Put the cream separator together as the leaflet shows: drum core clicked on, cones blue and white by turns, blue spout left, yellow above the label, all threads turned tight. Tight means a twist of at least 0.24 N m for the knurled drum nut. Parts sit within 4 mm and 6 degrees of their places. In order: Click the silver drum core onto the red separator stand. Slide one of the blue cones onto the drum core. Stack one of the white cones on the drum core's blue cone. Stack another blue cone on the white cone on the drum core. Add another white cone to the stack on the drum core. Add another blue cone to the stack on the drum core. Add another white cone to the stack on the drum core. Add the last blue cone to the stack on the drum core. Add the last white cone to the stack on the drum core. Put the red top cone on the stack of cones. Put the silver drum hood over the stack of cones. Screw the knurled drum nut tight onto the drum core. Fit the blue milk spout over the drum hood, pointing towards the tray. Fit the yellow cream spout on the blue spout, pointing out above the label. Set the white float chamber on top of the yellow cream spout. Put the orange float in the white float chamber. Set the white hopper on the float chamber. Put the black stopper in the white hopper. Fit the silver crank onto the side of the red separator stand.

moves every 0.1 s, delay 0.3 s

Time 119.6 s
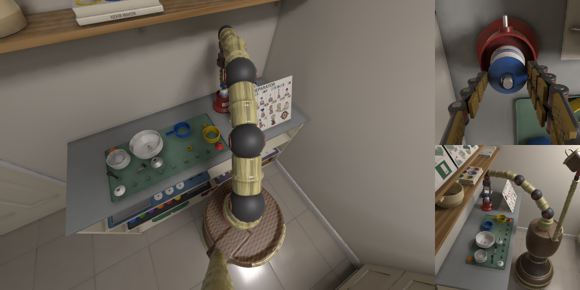C558 R513657472500600500544500410057e521577367

R499504498
R499510498
R500514498
R500513498
R500511497
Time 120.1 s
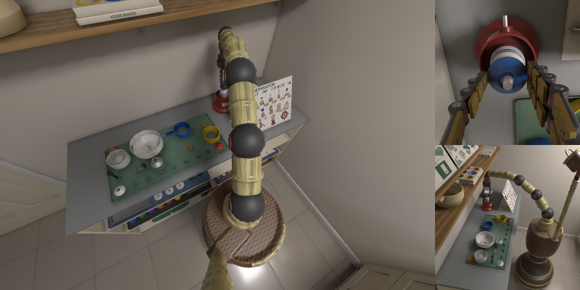C558 R513659472500600500544500410057e521577367

R500508498501500500513
R500503498
hold
R500498498500500500500
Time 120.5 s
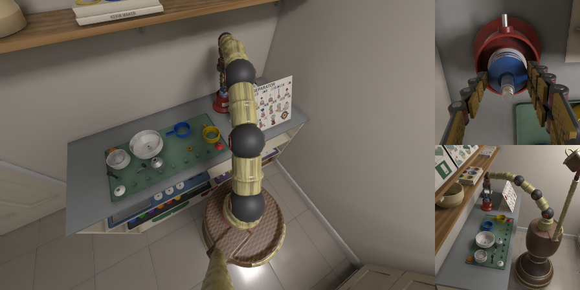C558 R513665472500600500544500410057e521579368

hold
hold
R500498499
hold
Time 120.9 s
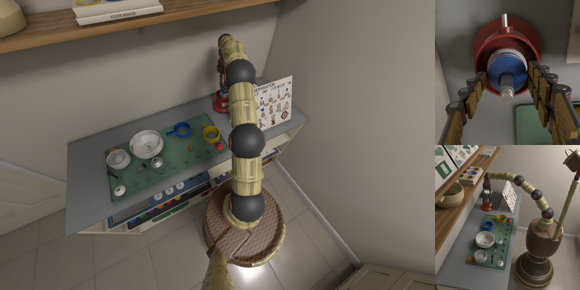C558 R513666472500600500544500410064e521579368

hold
hold
R500488498
R500479498
R498476496
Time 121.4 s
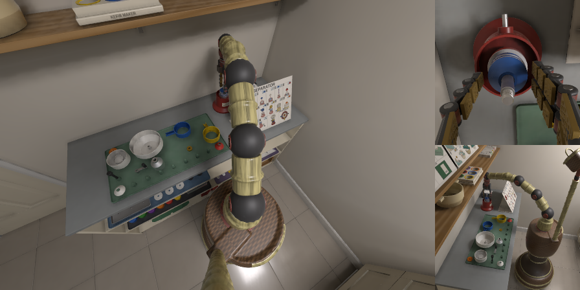C558 R513666472500600500544500410070e521579368

R495481491
R486487481
R478490469
R471494459
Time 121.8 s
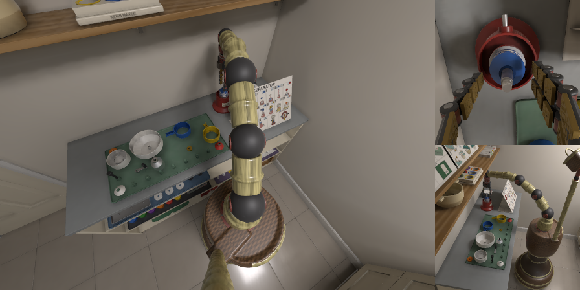C558 R513659471500600500544500410070e521577367

R468495453
R467497451
R467498451
R468499452
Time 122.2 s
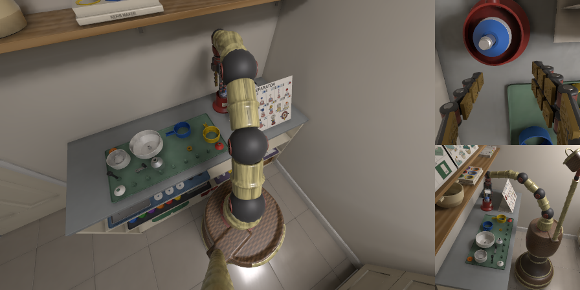C558 R503657458500600501544501410070e517567357

R468499451
R468499451
R468499451
R468500451
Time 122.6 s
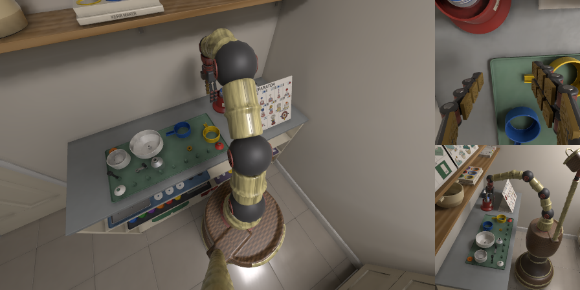C558 R489657439500600501544501410070e513555343

R467501451
R467502451
R467501451
R467502452
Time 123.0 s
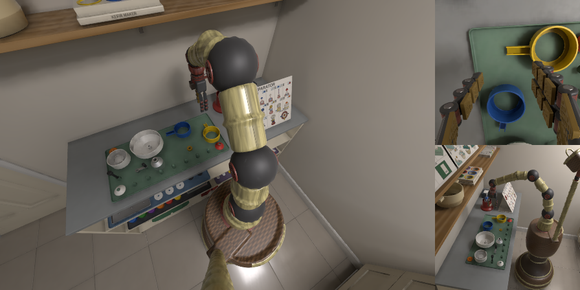C558 R476657420500600501544501410070e509548329

R467502452
R467503453
R467502453
R466503454
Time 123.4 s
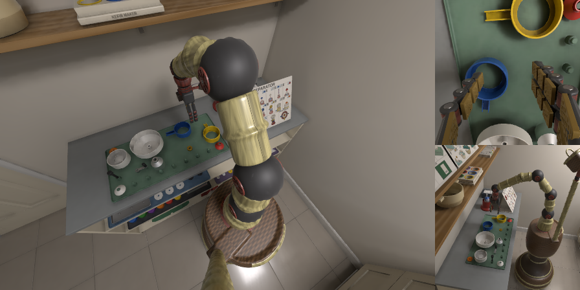C558 R462659400500600501544501410070e507544318

R466503454
R466504454
R465504455
R464505455
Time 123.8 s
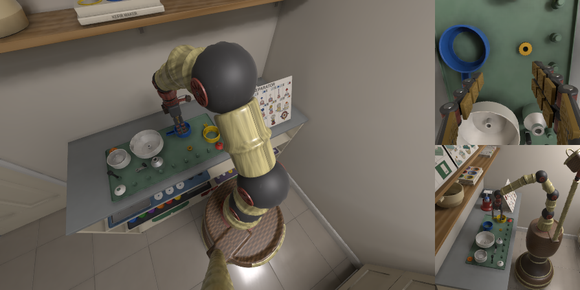C558 R447661381500600501544501410070e504541309

R464505456
R464506457
R463506458
R461506459
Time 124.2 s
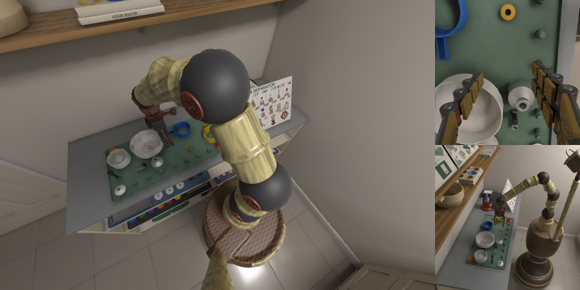C558 R432663362501600501544501410070e501541303

R460507459
R460508460
R460509461
R459510462
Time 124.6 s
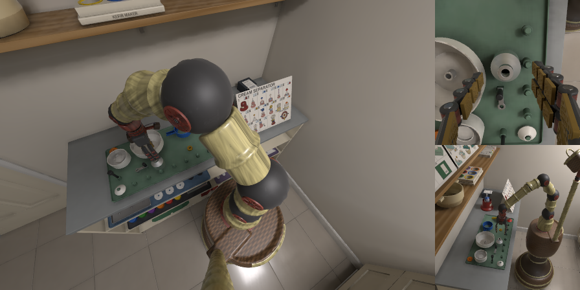C558 R416667345501600501544500410070e494542299

R458511463
R457512464
R456514466
R455517469
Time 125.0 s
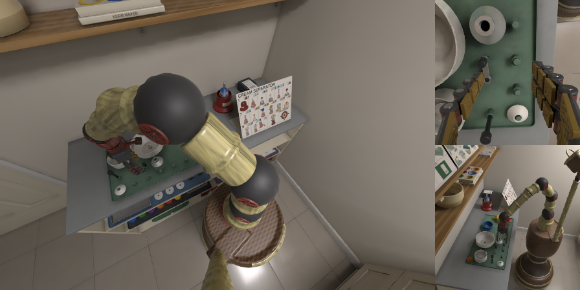C558 R399671329501600501544500410070e484546296

R456521471
R459526476
R464530481
R477528488
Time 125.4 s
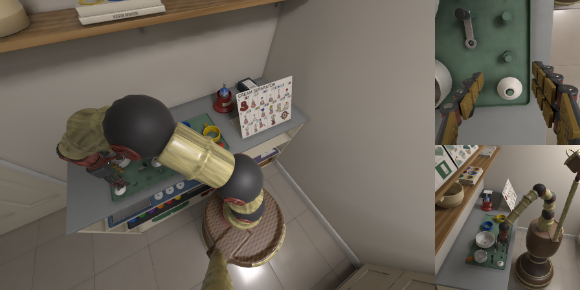C558 R381678315501600501544500410070e470553294

R490522495
R498511500
hold
hold
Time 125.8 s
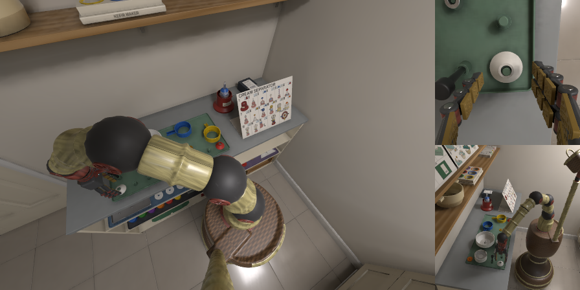C558 R369690308501600500544500410070e457563292

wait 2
R501499500
hold
R502499501
hold
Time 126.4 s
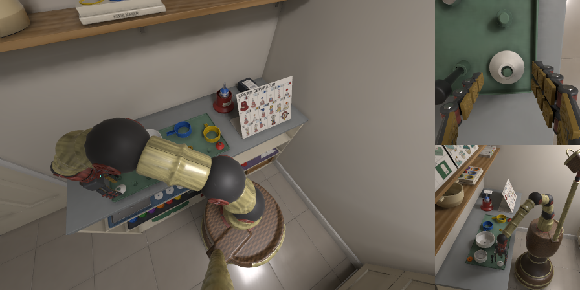C558 R368693308500600500544500410070e455565292

R502498501
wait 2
R502503500
R503509500
R503513500
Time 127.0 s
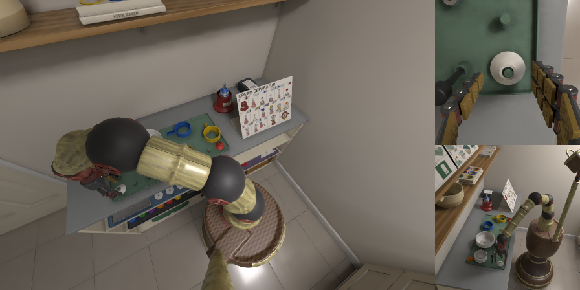C558 R368693308500600500544500410070e455565293

R502514500
R501512500
R501509500
R501503500
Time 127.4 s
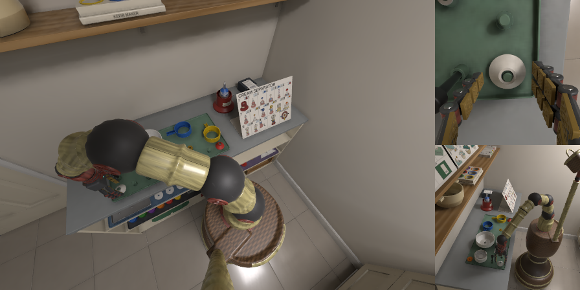C558 R369696309500600500544500410070e454566293

hold
hold
R501498500500500500481
hold
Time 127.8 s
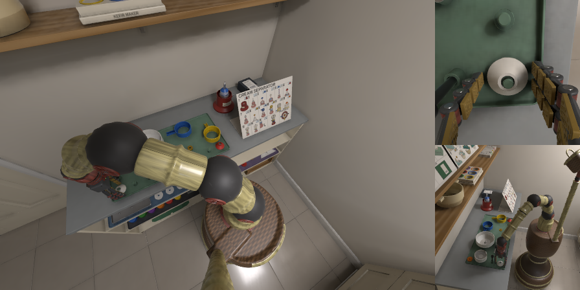C558 R369701309500600500544500410070e452569293

hold
hold
hold
hold
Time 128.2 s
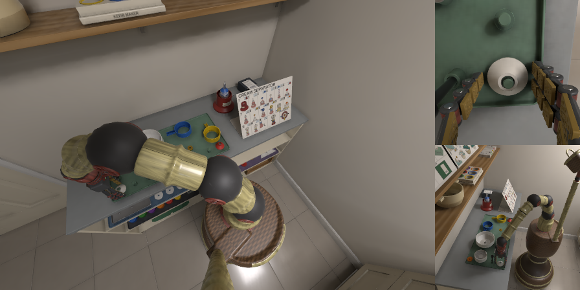C558 R369701309500600500544500410070e452569293

hold
hold
hold
R502498500500500501493
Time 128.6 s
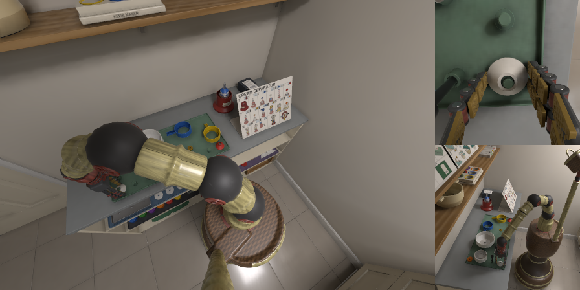C558 R369701309500600500544500410057e452569293

R502498500500500501504
hold
hold
hold
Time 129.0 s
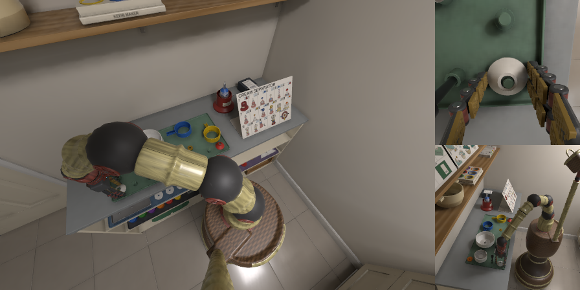C558 R369701309500600500544500410056e452569293

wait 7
R502489500
R503480501
R507474506
R513475513
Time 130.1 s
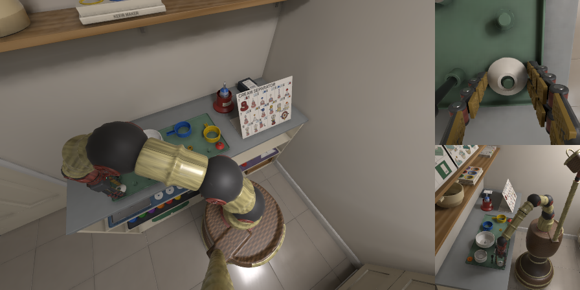C558 R369701309500600500544500410056e453568293

R522476525
R530478534
R535479539
R536480541
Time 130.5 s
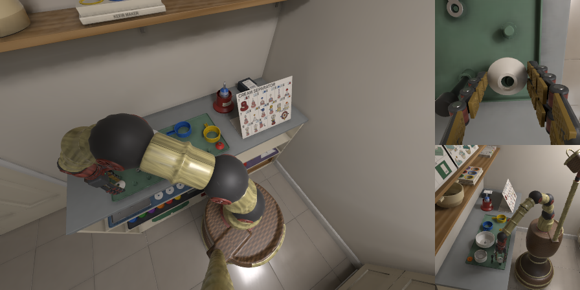C558 R372691313499600500544500410056e457563294

R537482541
R537483541
R537483542
R537484542
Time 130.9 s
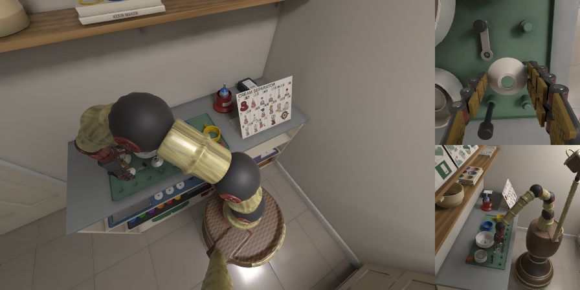C558 R386683328499600499544500410056e468556299

R538485542
R537485542
R537485542
R538485542
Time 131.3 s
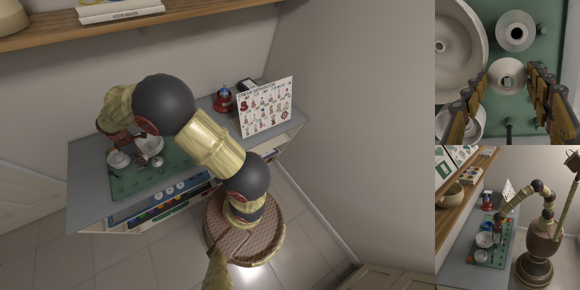C558 R401677345499600499544500410056e479551304

R538485543501500499500
R538486543
R537487542
R537486542
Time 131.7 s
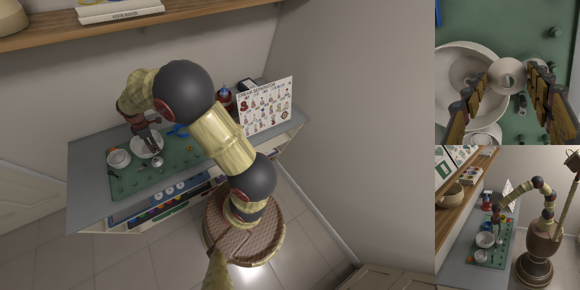C558 R417672362499600499544500410056e487547308

R537486543
R538487543
R537487543
R538487542
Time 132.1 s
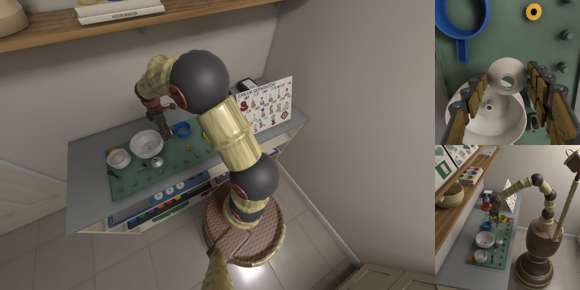C558 R432667380499600500544500410056e494546313

R538488543
R538489543
R537488543
R538488542
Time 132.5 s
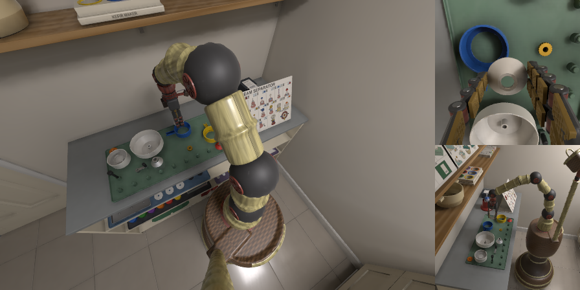C558 R447662397499600500544500410056e499546318

R538488542
R538489542
R537489542
R537490541
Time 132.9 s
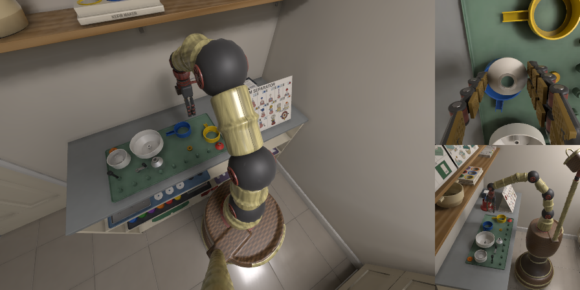C558 R463658415499600500544500410056e504547326

R537490541
R537490541
R536490542
R536491541
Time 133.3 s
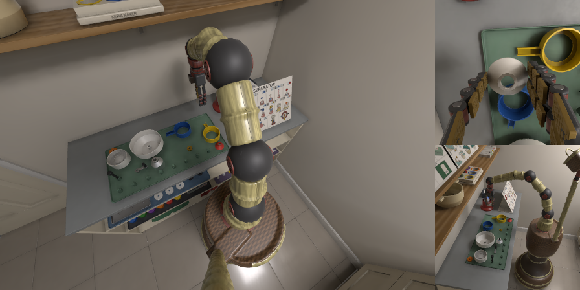C558 R478654432499600500544500410056e508551336

R537492541
R537492541
R537493541
R535496539
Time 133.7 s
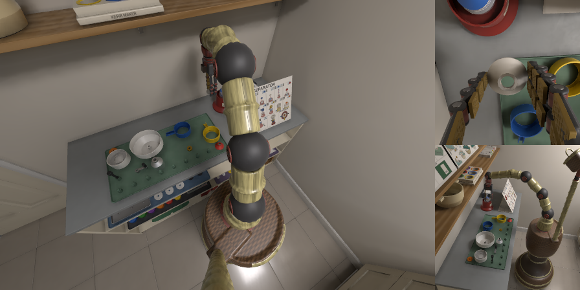C558 R494650450499600499544500410056e513558347

R530499533
R523502525
R513507514
R505511505
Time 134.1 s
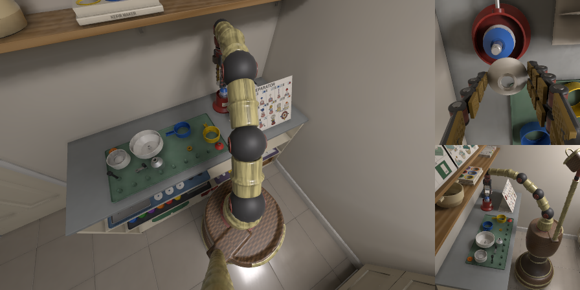C558 R509649466499600499544500410056e518569361

R501514500
R500513499
R500509498
hold
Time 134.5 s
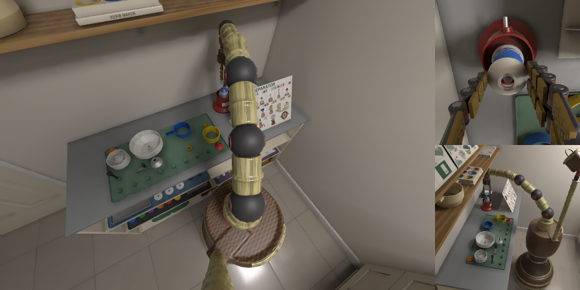C558 R514653472500600500544500410056e521577367

hold
hold
hold
hold
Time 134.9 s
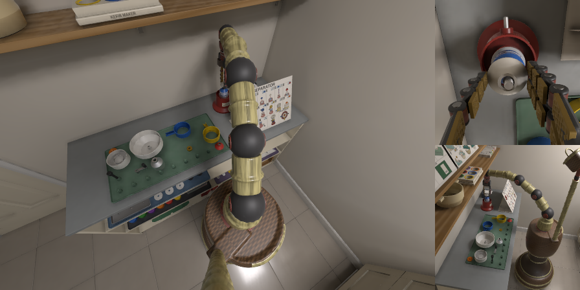C558 R514657472500600500544500410056e521577367

R499498498
R498498496
hold
hold
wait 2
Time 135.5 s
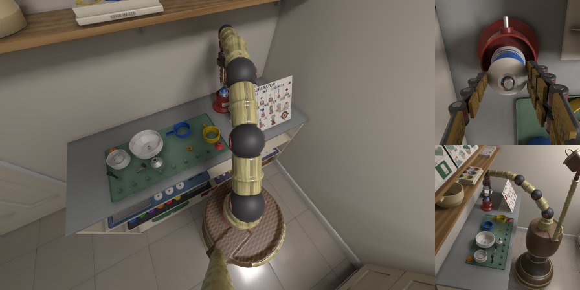C558 R513657472500600500544500410056e521577367

R500501499
R500502499
R500504498
R500503498
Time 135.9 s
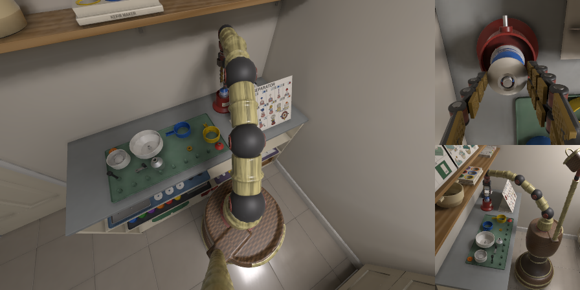C558 R513657472500600500544500410056e521577367

hold
hold
hold
R500503498
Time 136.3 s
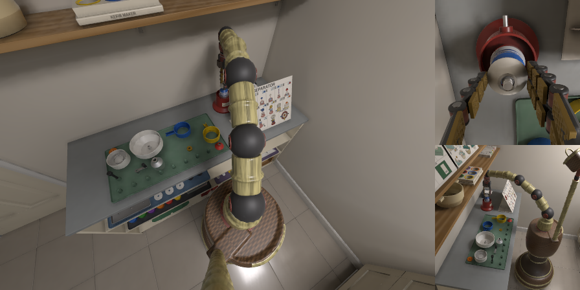C558 R513659472500600500544500410056e521577367

R500509498
R500512498
R500511498
R500509498
R500507498500500500513
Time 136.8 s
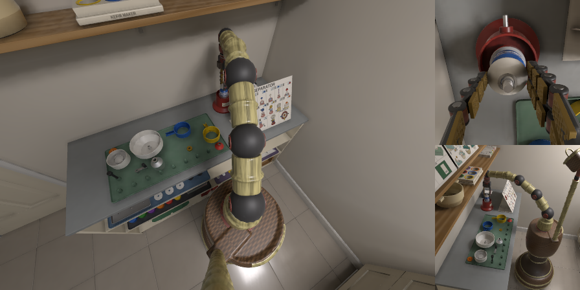C558 R513661472500600500544500410056e521578368

hold
R500499498
hold
R500498498
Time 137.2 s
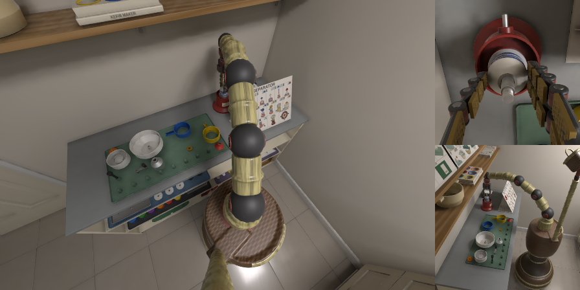C558 R513666472500600500544500410056e521579368

hold
hold
hold
hold
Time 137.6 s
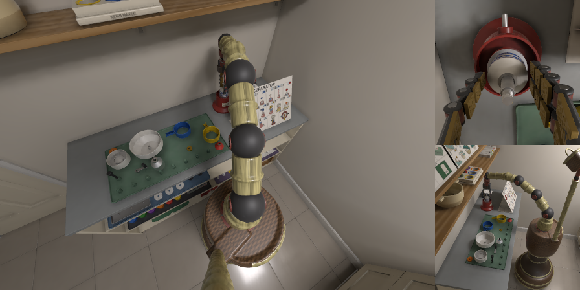C558 R513666472500600500544500410068e521579368

hold
R500489498
R500480498
R500468497500501499500
R499462493500503499500
R498458483500507500500
